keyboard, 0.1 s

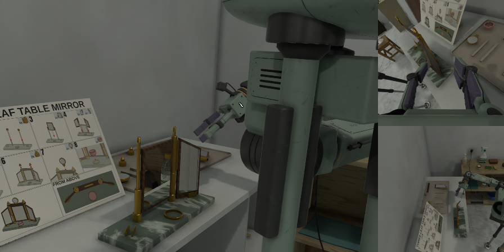R 61 240 1054, -69 62 -37, -27 26 93, 61. Base. Camera 428, 1 21 98, 100 -5 0

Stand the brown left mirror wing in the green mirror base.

> a1 f1 w18 k6 e8 l3 z35
